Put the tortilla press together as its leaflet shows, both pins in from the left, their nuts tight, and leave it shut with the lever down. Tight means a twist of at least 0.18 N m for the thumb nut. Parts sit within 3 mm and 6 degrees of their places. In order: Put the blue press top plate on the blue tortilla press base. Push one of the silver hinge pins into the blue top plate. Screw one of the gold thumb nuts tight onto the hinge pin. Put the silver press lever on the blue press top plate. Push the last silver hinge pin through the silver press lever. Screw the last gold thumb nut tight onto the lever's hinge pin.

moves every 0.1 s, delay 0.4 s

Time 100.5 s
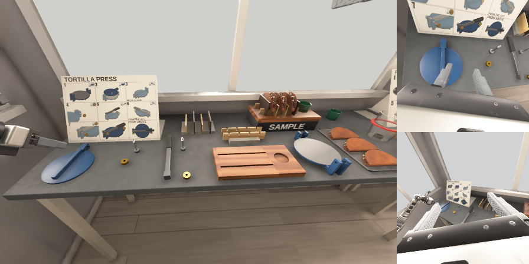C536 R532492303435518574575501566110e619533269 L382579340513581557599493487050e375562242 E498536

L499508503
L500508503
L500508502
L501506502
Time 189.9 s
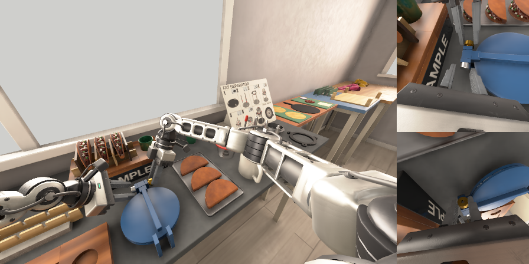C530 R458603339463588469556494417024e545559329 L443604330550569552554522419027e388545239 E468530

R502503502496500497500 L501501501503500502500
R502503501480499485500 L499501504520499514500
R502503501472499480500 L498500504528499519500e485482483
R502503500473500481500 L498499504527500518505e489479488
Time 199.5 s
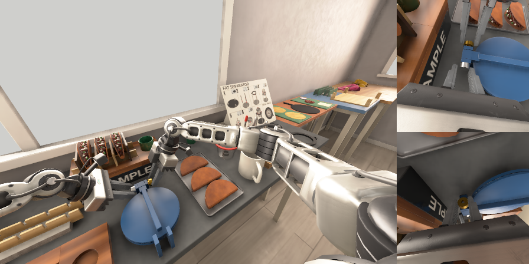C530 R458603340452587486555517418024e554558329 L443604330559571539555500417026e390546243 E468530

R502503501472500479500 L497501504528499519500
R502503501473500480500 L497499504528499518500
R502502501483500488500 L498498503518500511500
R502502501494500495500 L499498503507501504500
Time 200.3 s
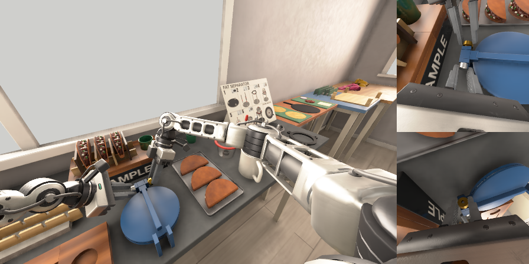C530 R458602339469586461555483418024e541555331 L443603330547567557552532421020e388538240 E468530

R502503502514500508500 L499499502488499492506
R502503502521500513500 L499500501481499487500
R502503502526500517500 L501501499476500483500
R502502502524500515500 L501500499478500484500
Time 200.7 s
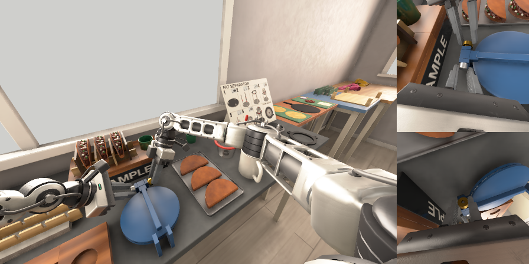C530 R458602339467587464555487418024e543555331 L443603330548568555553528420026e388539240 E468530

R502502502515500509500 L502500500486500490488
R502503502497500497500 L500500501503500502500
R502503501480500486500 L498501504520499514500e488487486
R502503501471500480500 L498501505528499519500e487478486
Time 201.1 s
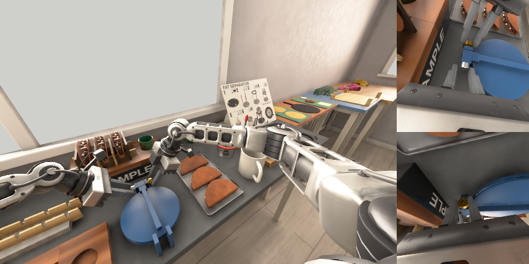C530 R458602340448585493553527420024e558556329 L443603330562571533555491417026e391546244 E468530

R502503501473500481500 L498500504527500518506e491476490
R502503501489500491500 L499498503513500508500e497489497
R502503501507500503500 L500499501495500496500
R502503502521501513500 L500500499481500487500
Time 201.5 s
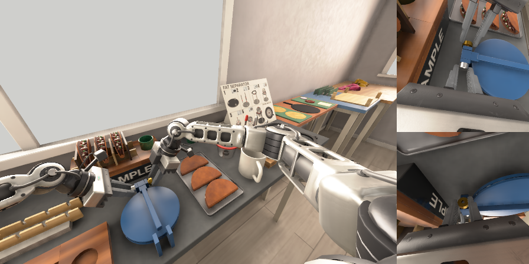C530 R458602340460588474556501417024e549555331 L443603331553571547555514418020e389542241 E468530

R502503502526500517500 L500500498475500483500
R502503502523500515500 L501500499478500484500
R502502502515500509500 L502500500486500490488
R502503502497500497500 L501501501503500502500
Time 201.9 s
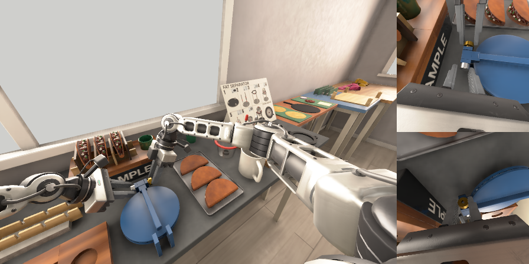C530 R458602340458588477555505417024e550555331 L443603331554571546555512417027e389542241 E468530

R502503502480499485500 L498501504520499514500
R502503501472500479500 L498500505528499519500
R502503501474500481500 L498499504527500518506e492474492
R502503501489500492500e482496501 L499498503513501508500
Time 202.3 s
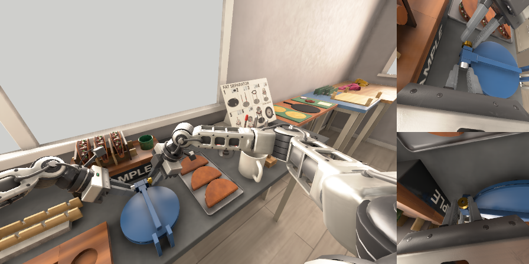C530 R458602340447585493553527420024e558556329 L443603330563571533555490417020e391546244 E468530

R502503501507501504500 L500500500494501496500
R502503502521501512500 L500500499481500487500
R502503502526500516500 L500500499475500483500
R502503502523500515500 L501500499478500484500
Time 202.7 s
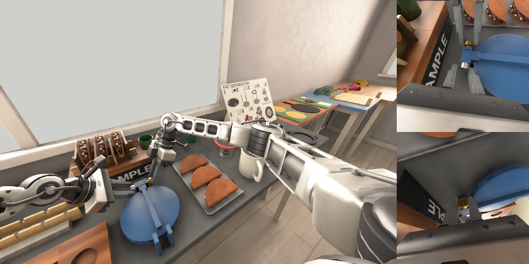C530 R458602339467587464556488418024e543554331 L443603331548568555553528420027e388538240 E468530

R502502502517500511500 L502499500486500490488
R502502501509499505500 L501500501503500502500
L498501504520499514500
R502502501 L498500505528499519500
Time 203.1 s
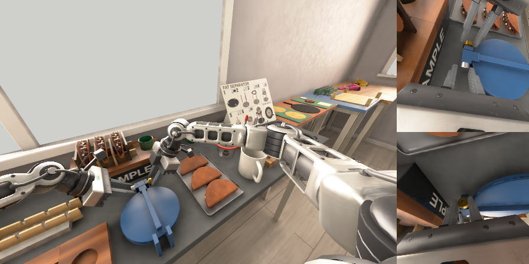C530 R458602340448585493553527420024e558555329 L443603330562571533555491417026e392546244 E468530

R502502501498500498500 L498499505528499519500
R502503502488500491500 L499498504519500511500
R502504502477500483500 L499498503508501504500
R502504502471500479500
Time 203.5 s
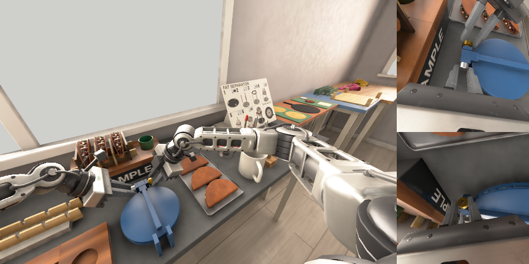C530 R458602340443582500552536423024e561555329 L443604330553571547555514417020e389542241 E468530

R503503501472501480500
R503503501483501487500
hold
hold
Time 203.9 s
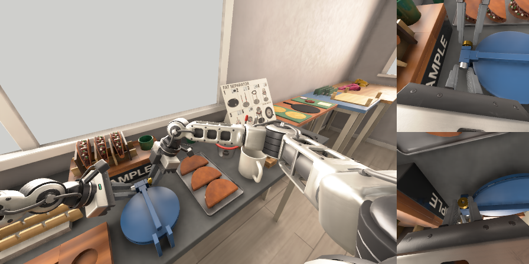C530 R458602340460588474556501417024e549554331 L443603330546567558552532421020e388538240 E468530

R503502501
R503503501501500499500 L499499503500499499514
R502503501506500503500 L499499503495499496506
R502503501513500508500 L500500502489499492500
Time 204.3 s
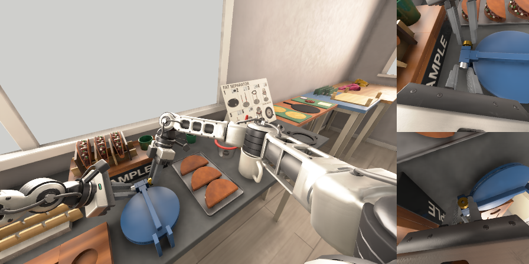C530 R458602340469586461555483418024e541554331 L443603330546568557551532421020e388538240 E468530

R502503502522500513500 L502502498480500487500
R502503502526500516500 L500500499475499483500
R502503502523500515500 L501499499478499484500
R502502502517499511500 L502500500486500490488
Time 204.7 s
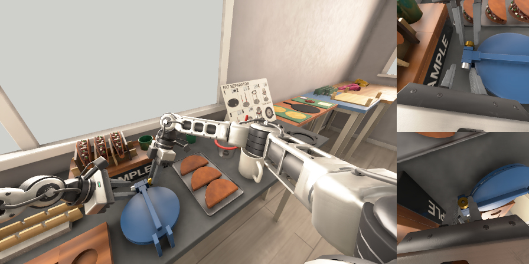C530 R458602339463588469555494417024e546554331 L443603331550569552554522419026e388541240 E468530

R502502501510499505500 L501501501503500502500
R502502501 L498501504520499514500
L497501505529499520500e486480484
R502503501498500498500 L497499505529500519500e491472490
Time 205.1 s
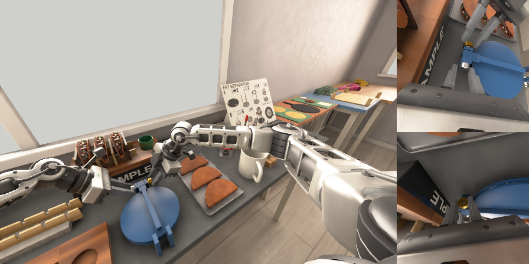C530 R458602340444583498552533421024e560555329 L444603330565570530554485417020e392547245 E468530

R502504502487500491500 L498498504519500512500e496478496
R502504502476500483500 L499498503e499491499
R502504502471500479500 Le499498499
R503503501473500480500
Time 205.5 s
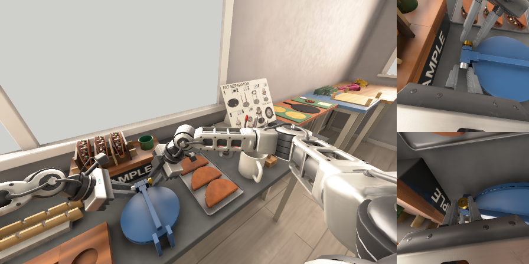C530 R458602340444583499552535422024e560555329 L443604331548569554554526420020e388539241 E468530

R503503500483501487500
hold
hold
hold
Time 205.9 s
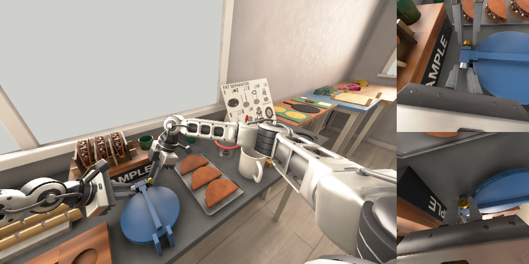C530 R458602340465587465556489418024e544553331 L443603331546568558552532421020e388537240 E468530

R502503501506500503500 L499499502496499496514
R502503501513500507500 L499500502488499491506
R502504502522500513500 L499501500480499486500
R502504502527500516500 L500500499476500483500
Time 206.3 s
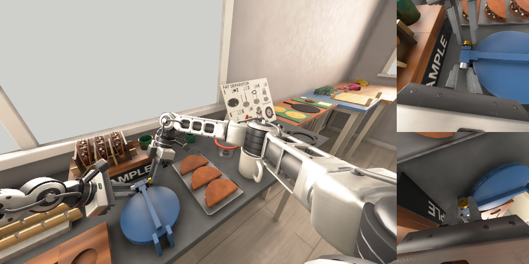C530 R458602339468587461555483418024e541553331 L443603331546568557552532421020e388537240 E468530

R502503502523500515500 L501499499479500485500
R502503501517499511500 L502500500486500490488
R502502501509499505500 L501501501503500502500
R502502501503499501500 L498501504520499514500
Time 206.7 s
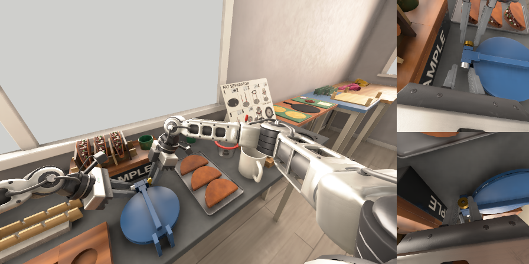C530 R458602340455588482555511417024e550553331 L443603331556571542555505417026e389543241 E468530

L497501504528499520500e487478486
R502503501498500498500 L497499504528499519500e492471492
R502504502488500491500 L498498504519500512500
R502504502476500483500
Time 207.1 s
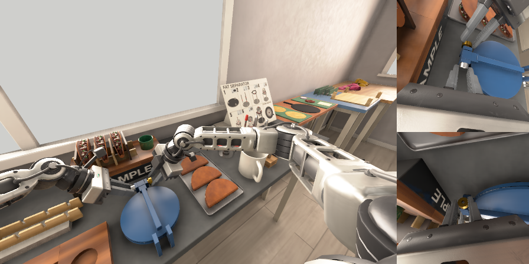C530 R458602340443582500552536422024e561554329 L444603330558571539555501416020e390545243 E468530

R502504501471500478500
R502504501473500479500
R502503500483500487500
hold
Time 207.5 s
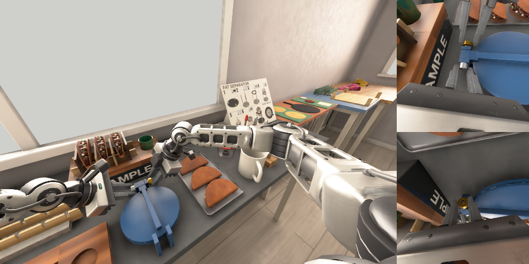C530 R458602340449586489555522419024e558554330 L443603331546568558552532421020e388537241 E468530

L499499502
R502503500500500499500
hold
R502503500501500500500 L499499503500499499515
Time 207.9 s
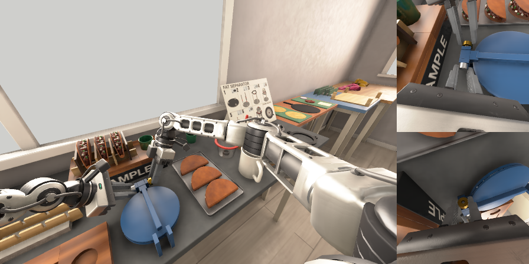C530 R458602340469587461555483419024e541553331 L443603331546568557552532421020e388537240 E468530

R502503501506500503500 L499499502495499496506
R502504501513500507500 L501502499488500492500
R502504502522501513500 L500501498481500487500
R502504502527500517500 L499500499476500483500
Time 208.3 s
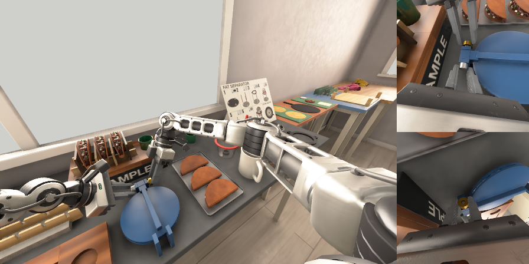C530 R458602339469587461555483418024e541553331 L443603331546568557552532421023e388537240 E468530

R502503502523500515500 L501499499478500484500
R502503501517500510500 L502500500486500490488
R502503501509499505500 L501501501503499503500
L499501504520499514500
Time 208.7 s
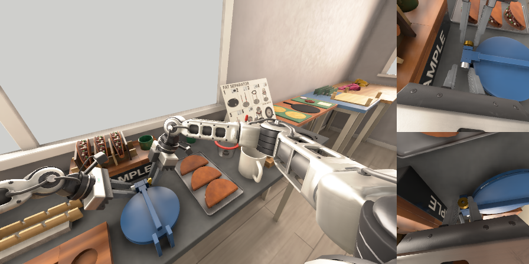C530 R458602340452587487554518418024e555553330 L443603330559571539555500417026e390545243 E468530

L498501505529499519500
R501503501498500498500 L498499505528499519500e492472492
R502504501488500490500 L499498504518500512500e497476498
R502504501477500482500 L499498503
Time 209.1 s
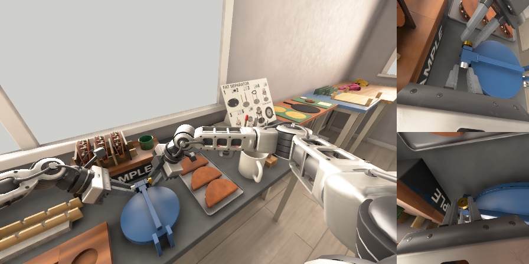C530 R458602340443582500552536422024e561554329 L443603330561571536555495417020e392546245 E468530

R502504501471500479500
R502504501472500480500 L499499503502500500500
R502503500483500487500
hold
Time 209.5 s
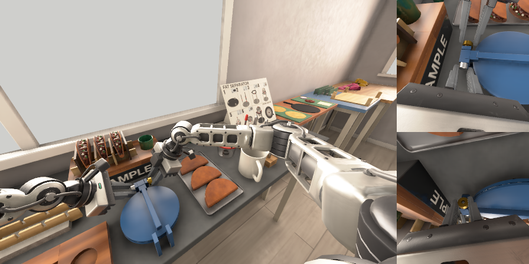C530 R458602340453587485555515418024e554553331 L443603331546568557552531421020e388536240 E468530

hold
R502503500500500499500
R502503500501500500500 L499499503500499500515
R502504500506500503500 L499499502495499496506
